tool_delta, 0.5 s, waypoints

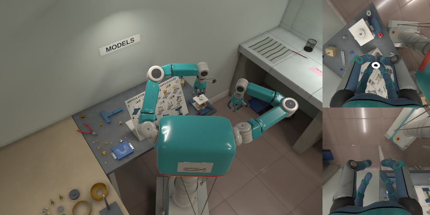R 517 1347 1136, 1 100 -1, -98 1 19, 33, tips 0 -23 123, 23 0 124, 0 23 123, -23 0 123. L 266 1247 1182, 1 100 6, 74 3 -67, 12, tips 0 13 122, 13 0 122, 0 -13 123, -13 0 123. Base. Camera 1474, 1 77 64, 100 -2 0

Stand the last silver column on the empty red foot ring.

R500500500t500500500i500500500m500500500r500500500 L512524590500501501488t500489494i485502492m500515491r516502491 B500500500
